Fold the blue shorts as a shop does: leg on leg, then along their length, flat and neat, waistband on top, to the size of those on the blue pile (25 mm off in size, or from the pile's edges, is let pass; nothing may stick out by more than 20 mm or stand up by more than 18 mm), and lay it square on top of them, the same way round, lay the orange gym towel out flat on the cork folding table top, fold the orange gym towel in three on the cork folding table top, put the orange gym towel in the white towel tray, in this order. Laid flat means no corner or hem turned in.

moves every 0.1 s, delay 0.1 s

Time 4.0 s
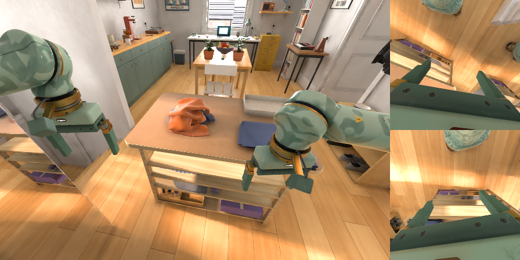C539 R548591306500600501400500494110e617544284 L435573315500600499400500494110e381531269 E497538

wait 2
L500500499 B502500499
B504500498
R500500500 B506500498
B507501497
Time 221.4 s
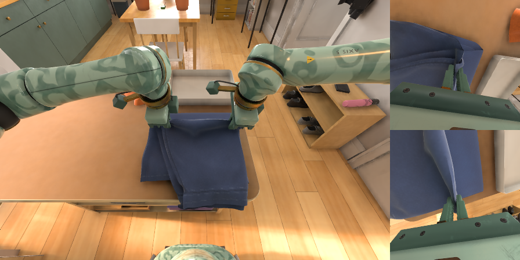C553 R528592325493597521502479598009e601525294 L478594326501598520502480598009e408547296 E500553

hold
hold
hold
B503500500
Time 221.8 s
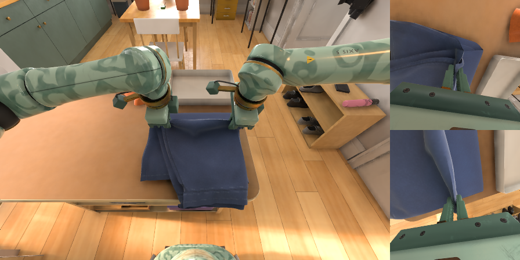C553 R528592325493597521502479598009e601525294 L478594326501598521502479598009e408547296 E500553

B508500500
B512501500
B515501500
B517501500
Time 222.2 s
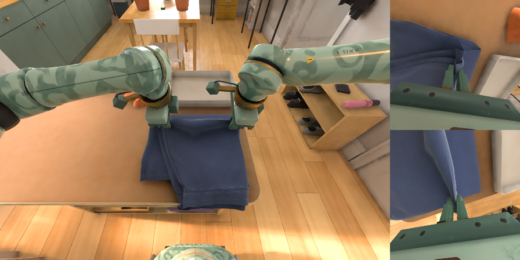C553 R528592325493597521502479598009e601525294 L478594326501598521502479598009e408547296 E500553

B518501500
B516501500
B513501500
B508501500
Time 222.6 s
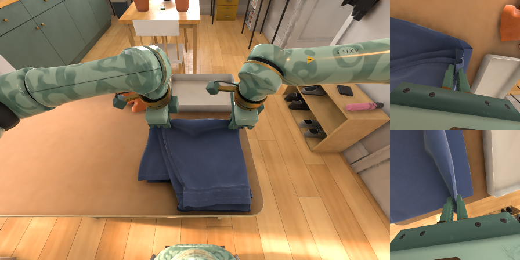C553 R528592325493597521502479598009e601525294 L478594326501598520502480598009e408547296 E500553

hold
hold
hold
hold
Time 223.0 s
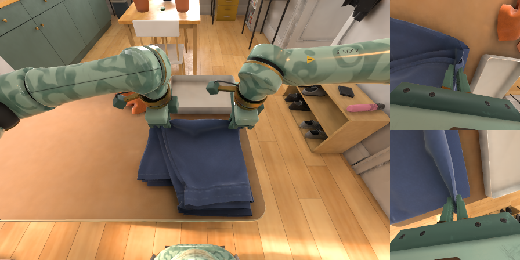C553 R528592325493597521502479598009e601525295 L478593326501598521502479598009e408547296 E500553

R500501501498500500500 L500501501498500500500
R500502502495500500500 L500501502496500500500
R500503504492500500500 L500503503493500500500
R500504505490500500500 L500505504490500500500
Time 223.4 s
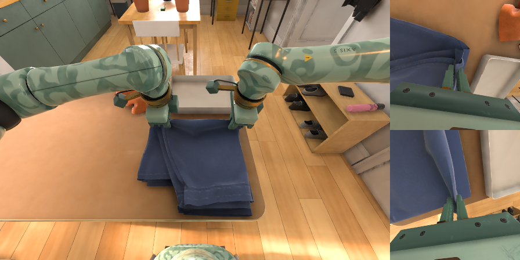C553 R528593326493598518502482598009e600525295 L478594326502598517502483598009e409547296 E500553

R500505505489500501500 L500506505489500500500
R500506505488500501500 L500506505489500500500
R500507505488499500500 L500506504488499500500
R500506506488499500500 L500507504488499500500
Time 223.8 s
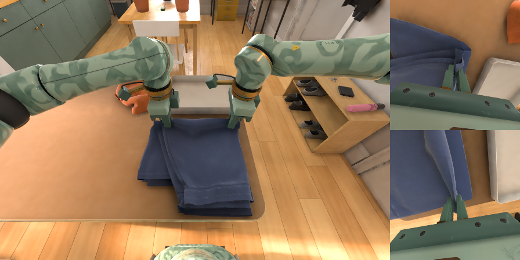C553 R528595328493600501502499600009e597527297 L478597328502600501502499600009e412547298 E500553

R500506505488500500500 L500507504488500500500
R500507504488500500500 L500507503488500500500
R500507504488500500500 L500507503488499500500
R500506504488500500500 L500507503488499500500
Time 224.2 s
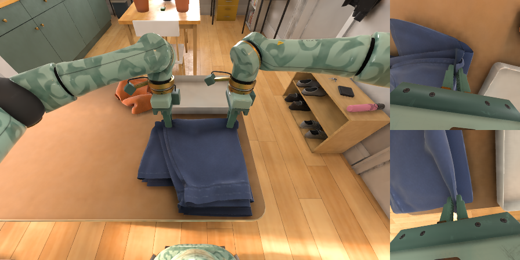C553 R528598330493598482501518598009e591530300 L478600330502598482501518598009e417548299 E500553

R501507504488500500500 L500507503488500501500
R501507503488500500500 L500506502488500501500
R500506502489500500500 L500506502489500500500
R500505502491500500500 L500506502491500500500
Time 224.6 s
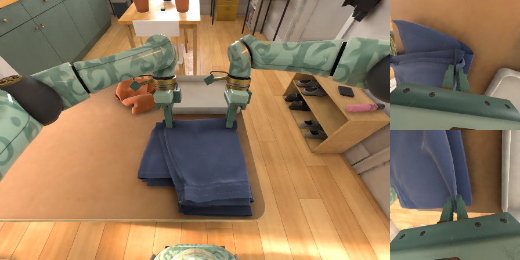C553 R528602332493593464501536593009e583533303 L478603332502593464500536593009e425548301 E500553

R500504501493500499500 L500505501493500500500
R500504500496500499500 L500504500496500500500
R500503499498500500500 L500503499
hold
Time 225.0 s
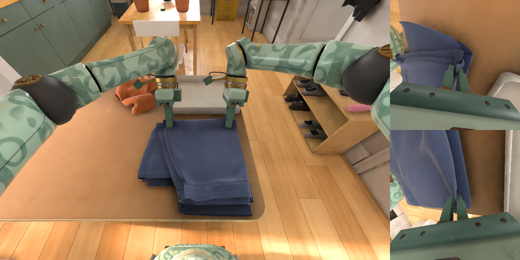C553 R528603333493588454501546589009e576536304 L478604333503589454500546589009e431549302 E500553

hold
L500502499500500500500
hold
hold
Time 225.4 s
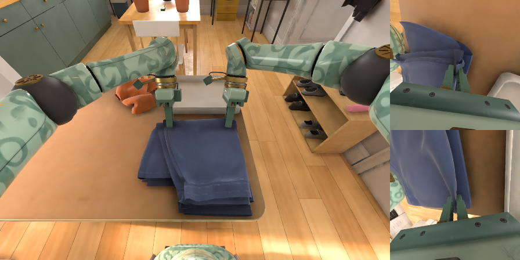C553 R528603333493588453500547588009e576536305 L478604333503588453500547588009e431549303 E500553

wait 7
R501502500
R501501501 L501501500
R500500501 L501499501
R500498502501500499510 L500498502500500500510
R501497504 L500497503
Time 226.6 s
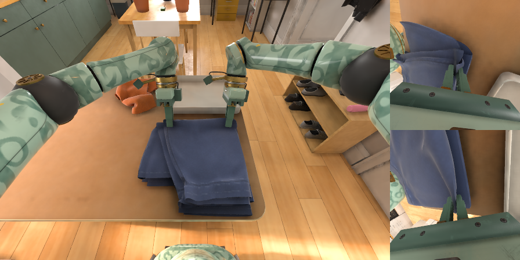C553 R528603333493588452500548588009e575536305 L478604333503588453501547588009e432548303 E500553

R501497505500500500507 L500497504500500500505
R500496504 L500496504
R500496504501500500506 L500496504501500500506
R500498504 L500498505502500500500
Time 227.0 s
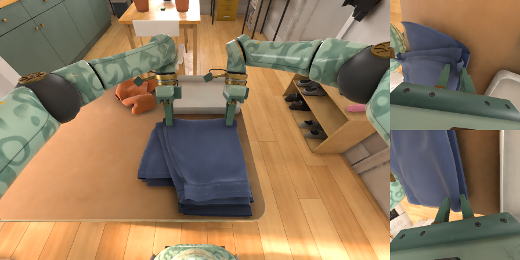C553 R528601335493588453501548588025e574535305 L478603334503588453501547588024e433548303 E500553

R500499505502500500500 L500499505502500500500
R500500506504500500500 L500500505503500500500
R500500506505500500500 L500500506505500500500
R500499506505500500500 L500500506505500500500
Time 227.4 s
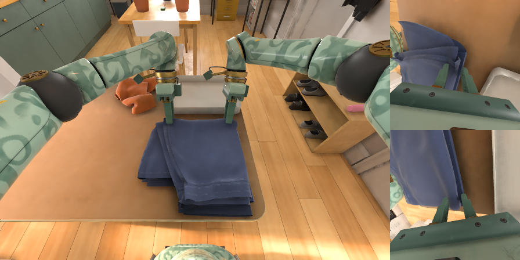C553 R528601338493589456500544590031e573535305 L478602337503590456501544590030e434547303 E500553

R500499506505500500495 L501500506505500500495
R500500506505500500500 L500500506505500500500
R500500506505500500494 L500499506506500500494
R500500506506500500500 L500499506506500500500
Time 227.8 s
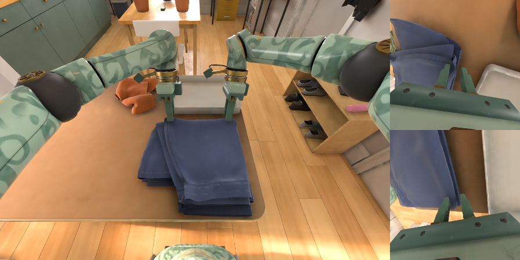C553 R528601341493592462501538593026e574534305 L478603340503593462501538593026e433547303 E500553

R500500506507500500495 L500499506506500500495
R500499506506499500500 L500500506506500500500
R500499506506499500496 L500499506507499500496
R500499506506500500500 L500499506506499500500
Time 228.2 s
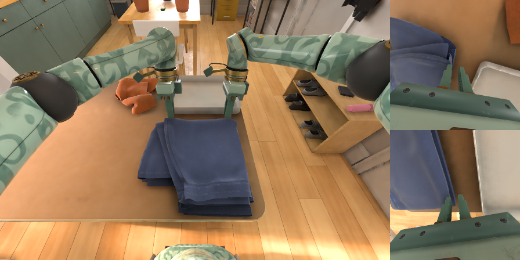C553 R528601344493595471500529596016e576533304 L478602343502596471500529596016e431547303 E500553

R500499505505500500500 L500499505505500500500
R500499503504500500500 L501499503504500500500
R500500502 L500499502
R500500501501500500500 L500499501501500500500
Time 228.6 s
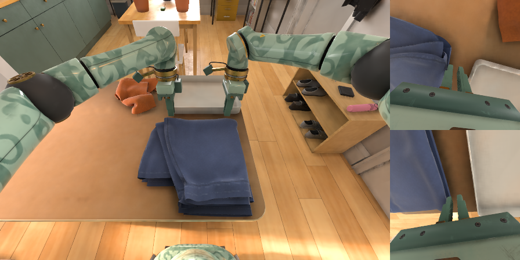C553 R528601346494597478500522598012e578532304 L478602345502598478500522598012e430547302 E500553

R500500500500500500503 L500499500501500500503
hold
R500499499500500500496
L500500499500500500496
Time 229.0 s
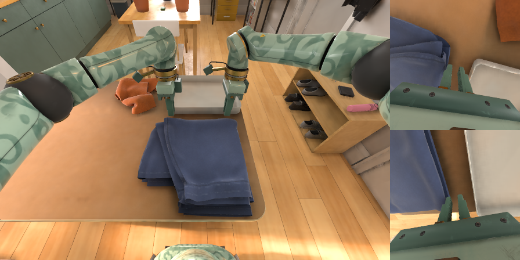C553 R528601346493597479500521598015e578532304 L478602345502598480500520598015e429547302 E500553

hold
hold
hold
R500501500 L500501499
R500503500501500500500 L500503499
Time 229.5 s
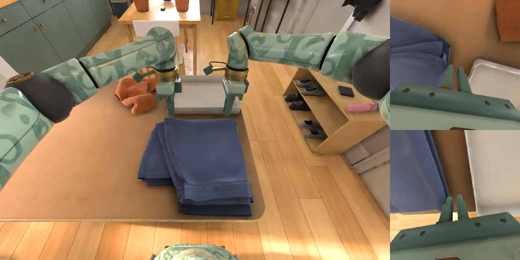C553 R528601346493597479500521598011e578532304 L478602345502598480500520598011e429547302 E500553

R500506500 L500505500
R501507500 L500507500501500500500
R500508500501500500500 L500508500
R500509500 L500509499
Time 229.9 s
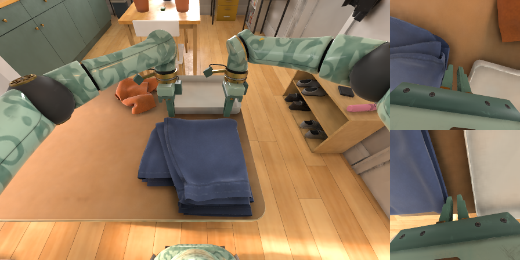C553 R528603347493598479500521598011e578534304 L478605345502598480500520598011e429549302 E500553

R500509499501499500500 L500509499501499500500
R500509499 L500509499
R500510498 L500510499
R500510498 L500510498
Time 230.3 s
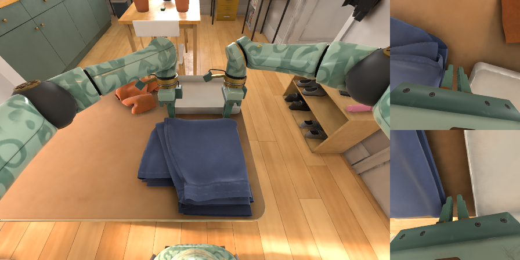C553 R528607347494598481499519598011e578536304 L478609345502598481499519598011e429551302 E500553

R500508498 L500508497
R500506496 L499506496
R500503493 L500503494
R500501491 L500501491
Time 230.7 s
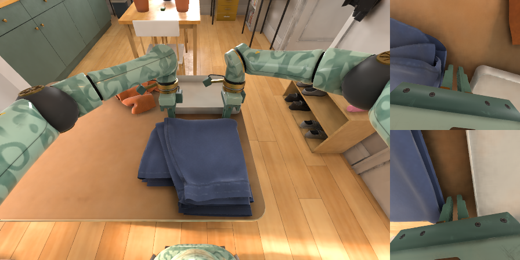C553 R528611346494598480499519598011e578538304 L478613344502598481499519598011e429554301 E500553

R500500490 L500500489
R500499489 L500500489
R500499489 L500499489
R500499490 L500499490
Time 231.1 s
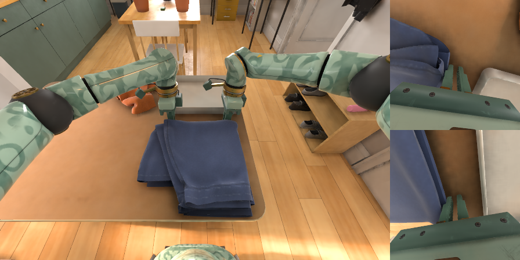C553 R528612342494598481499519598011e581538303 L478613340502598481499519598011e426554300 E500553

R500499490 L500499490
R500499490 L500499490
R500499490 L500499490
R500499491 L501500491
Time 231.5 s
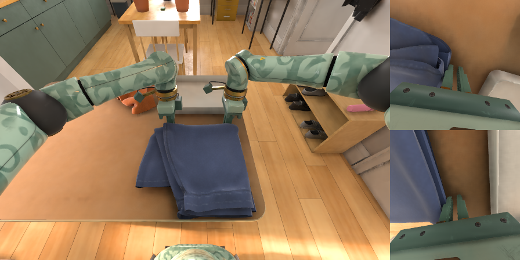C553 R528612338494598481499519598011e584538302 L478613336502598481499519598011e423555299 E500553

R500499493 L501500493
R500499495 L500500495
hold
hold
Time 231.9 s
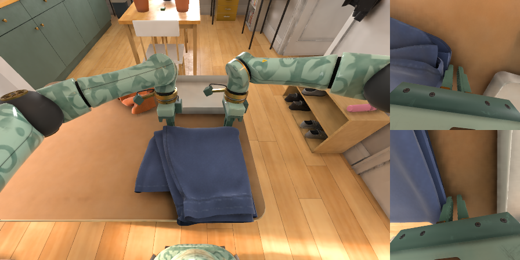C553 R528612335494598481499519598011e586537302 L478613334502598481499519598011e421555299 E500553

hold
R500496504 L500496504501500500500
R500491508501500500500 L500491508
R500484508503500500500 L500484508502501500500
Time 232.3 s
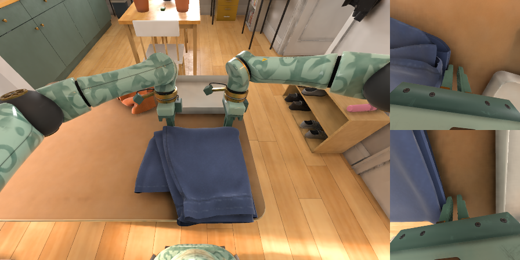C553 R528611336493598481499519598011e586537302 L478612335502598482499518598011e421554299 E500553

R500478505504501500500 L500478506504501500500
R500472502504501500500 L500472503504500500500
R500468501504500500500 L500468502504500500500
R500469500503500500500 L500469501503501500500
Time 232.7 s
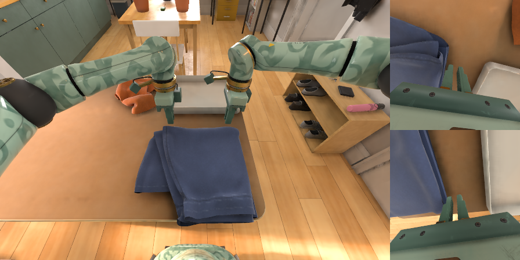C553 R528601338493599487500513599011e587532301 L478602337502599487499513599011e421549300 E500553

R500472498501501500500 L500471498
R500475491 L499475491500501500500
R499476483499501500500 L499477485499501500500
R499479478498501500500 L499480480498501500500
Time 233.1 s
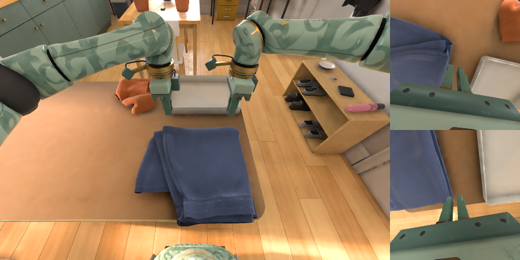C553 R528589336493599488501512599011e589525300 L478590335502599489501511599011e419541300 E500553

R500484477498501500500 L500484478
R500489482 L500489482
R500493487499500500500 L500493488499500501500
R500496493 L499497494
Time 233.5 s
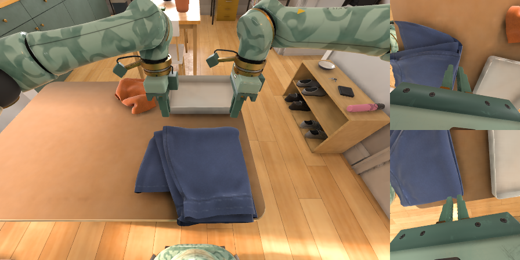C553 R528583328493599487502513599011e594521297 L478584328502599487502513599011e415536300 E500553

L500499498499500500500
hold
L500499499
B499500500
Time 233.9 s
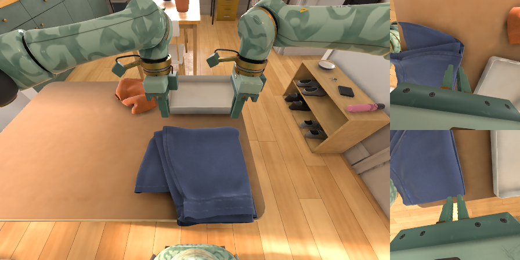C553 R528582326493599486502514599011e594520297 L478584327502599486502514599011e415535299 E500553

B492503500
B479507499
B465512499
B455516498
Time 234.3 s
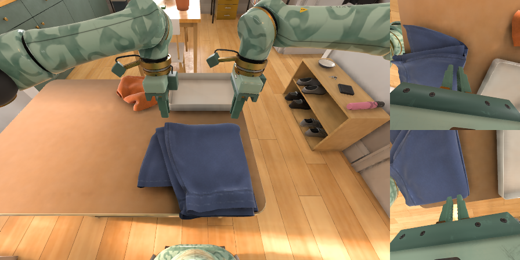C553 R528582326493599486502514599011e595520298 L478584326502599486502514599011e415534300 E500553

B450518497
B449518498
B454516499
B463512499
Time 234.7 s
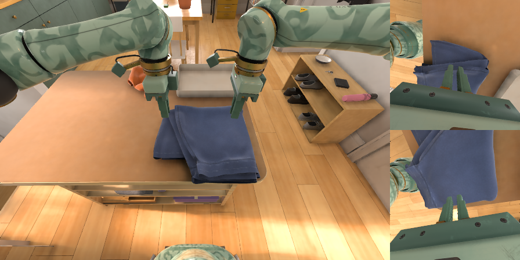C553 R528582326493599486502514599011e595520300 L478583327502599486502514599011e415535302 E500553

B477507500
hold
hold
hold
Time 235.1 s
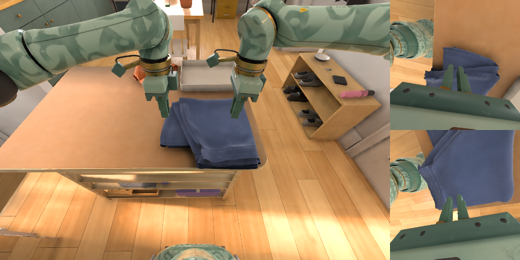C553 R528582327493599487502514599011e594520297 L478583327502599486502514599011e415535300 E500553

hold
R496500493501500500503 L495497501502500500503
R492503488503500499500 L489497506504500500510
R486505480505500498495 L482494511506499500500
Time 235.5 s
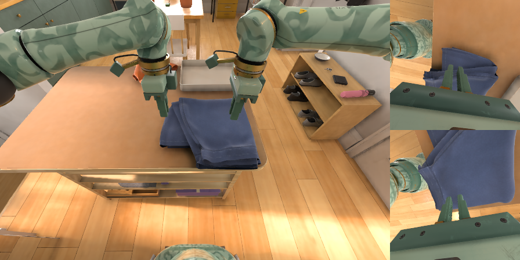C553 R527583325493599487502513599014e594520297 L477583327502599488502512599011e414535299 E500553

R481505473506499498493 L476491513507499500517
R479506470506499498500 L473490514509500501500
R479507469507499498500 L472490516510500501525
R478507468507499498500 L472490517509499500500
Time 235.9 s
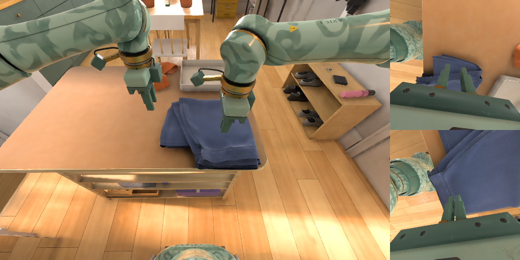C553 R519585313496600497501503600005e592520298 L466580333501600500501500600036e406534296 E500553

R478506468507499498495 L472490516509499500506
R480505471507500498500 L473491514509499501500
R483505474506500498500 L476492513508500501500
R487504481504499499500 L483494510506500501500
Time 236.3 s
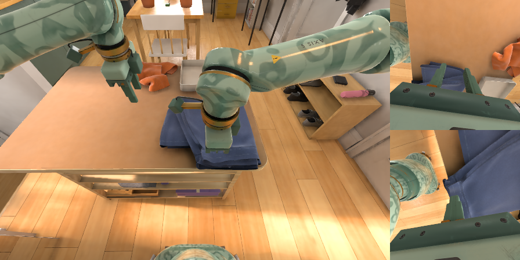C553 R510588300499600508500492600000e583519301 L454576340500599513500487599042e398534291 E500553

R492502488 L490496506504499500500
R497501494501500500500 L496497502
L499499500500500500503
hold
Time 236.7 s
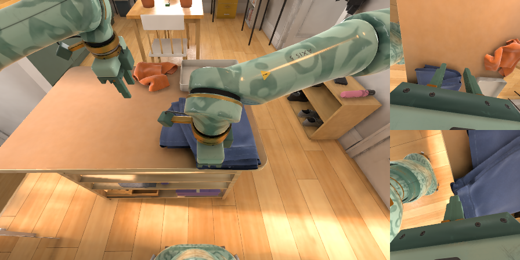C553 R507589296500599511500489599000e577519302 L450574342500598518499482598042e395535289 E500553

R500499500
hold
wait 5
L501499499
hold
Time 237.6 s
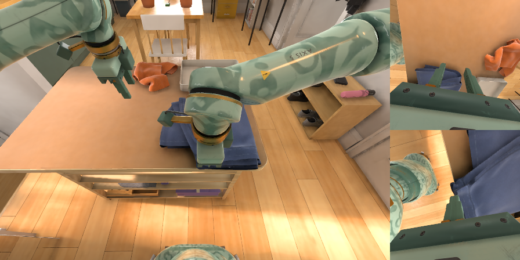C553 R507589296500599511500489599000e577519302 L450574342500599517499483599045e395535289 E500553

hold
hold
L505500503499500500497
L511500507497500500494
L518502511494500501500
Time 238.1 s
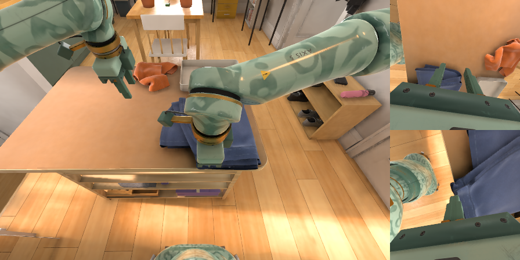C553 R507589296500599511500489599000e577519302 L451574343500599517500483599042e396534290 E500553

L523504514491500500497
L526507516490500500500
L526509515490500500496
L524510513490500500500
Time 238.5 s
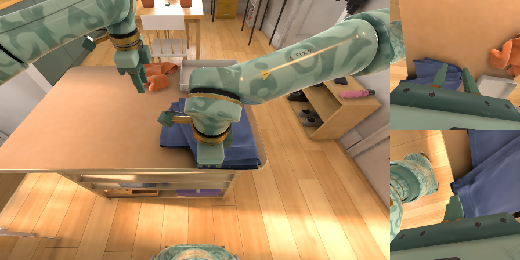C553 R507589296500599511500489599000e577519302 L460576349500600504499496600036e409533297 E500553

L523512511490500500497
L521513509490500500500
L519515508491500501500
L517518507495500501500
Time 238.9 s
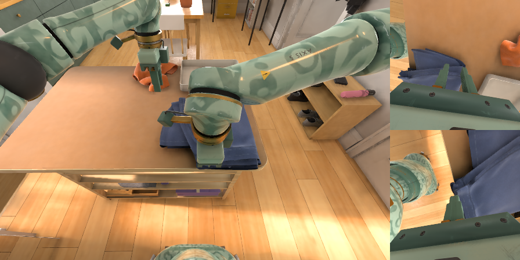C553 R507589296500599511500489599000e577519302 L470582354500599487500513599029e428534303 E500553

L516521505499500500500
L513523505
L511523504
L508518502
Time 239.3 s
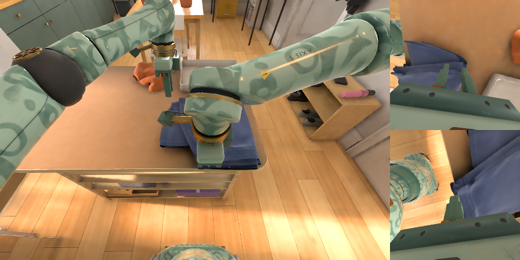C553 R507589296500599511500489599000e577519302 L477591357500598482499518598029e442539304 E500553

L504512501
L501505500
hold
hold
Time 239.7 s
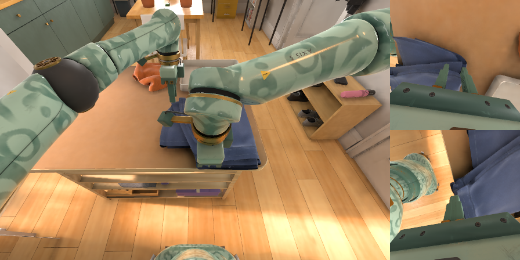C553 R507589296500599511500489599000e577519302 L479596358500599483500517599029e445542304 E500553

L501501500
L501504500
L500507500
L500509500
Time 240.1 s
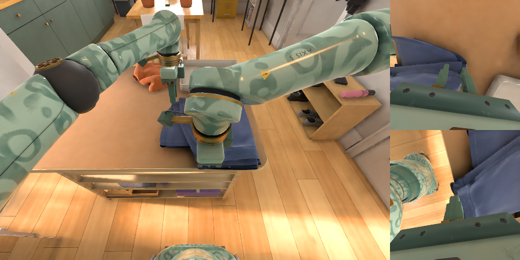C553 R507589296500599511500489599000e577519302 L479597358500599483500517599029e445542304 E500553

L500510500
L500511501
L500510501
L500509500
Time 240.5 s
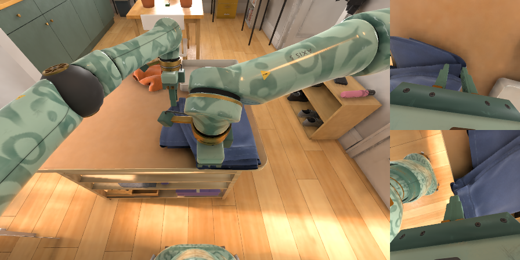C553 R507589296500599511500489599000e577519302 L479602359500599483499517599029e447544303 E500553

L501506500
L501504500
L500502500500500500497
L500500499
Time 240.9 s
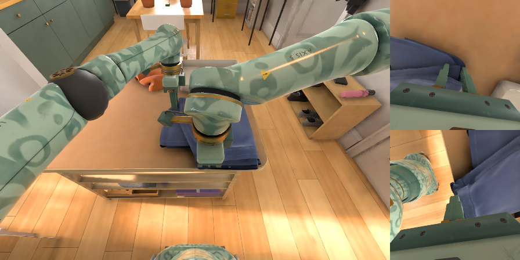C553 R507589296500599511500489599000e577519302 L480605359500599483499517599029e448546303 E500553

L500499499500500500490
hold
L500500500500500500510
hold
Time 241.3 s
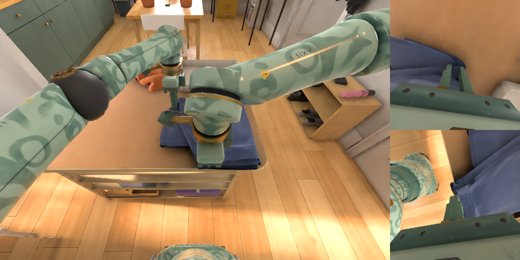C553 R507589296500599511500489599000e577519302 L479605359500599483499517599018e448546303 E500553

hold
L500499499
hold
hold
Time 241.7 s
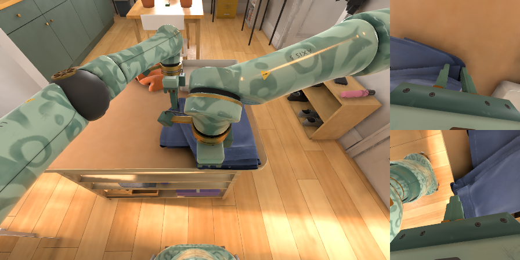C553 R507589296500599511500489599000e577519302 L480605359500599483499517599028e448546303 E500553

L500500500
hold
L500501499
hold
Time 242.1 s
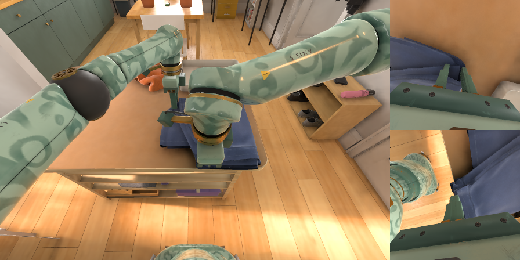C553 R507589296500599511500489599000e577519302 L480606359500599483499517599028e449546303 E500553

hold
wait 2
L500501500
hold
hold
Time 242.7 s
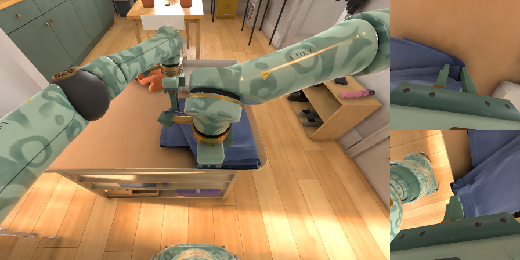C553 R507589296500599511500489599000e577519302 L479606359500599483499517599028e449546303 E500553

L500500499
hold
hold
L500500498499500500494
